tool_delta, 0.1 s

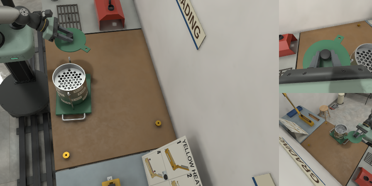R -224 895 750, 80 59 8, 10 0 -99, 31. Base. Camera 1149, 12 88 46, 99 -13 0

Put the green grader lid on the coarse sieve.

R510540494480500515490
